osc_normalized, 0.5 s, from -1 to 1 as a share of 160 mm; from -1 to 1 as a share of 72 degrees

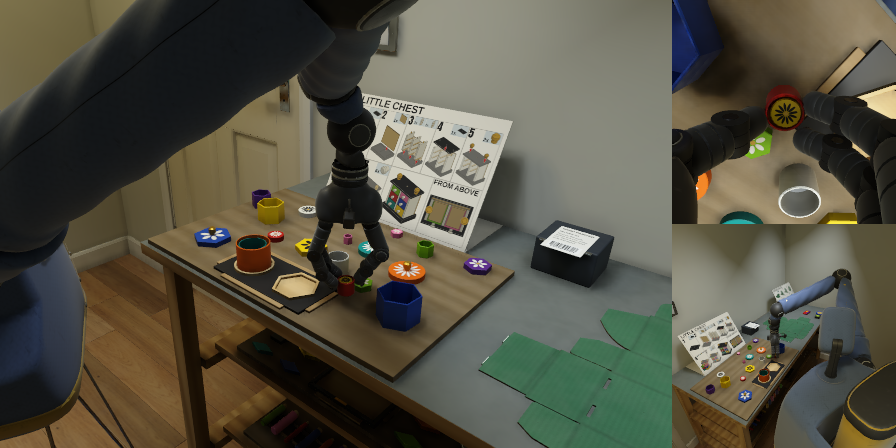R 621 -122 63, 0 1 -100, -90 43 0, 22, tips 0 -24 176, 15 23 178, -15 18 177. Base. Camera 300 -876 545, 33 84 -42, 93 -36 2

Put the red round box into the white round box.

[0.109, 0.423, 0.210, 0.000, 0.004, -0.137, 0.91, 0.000, -0.006, 0.006, 0.000, 0.007, 0.003, 0.000, 0.007, 0.000, 0.000, 0.000, 0.000]
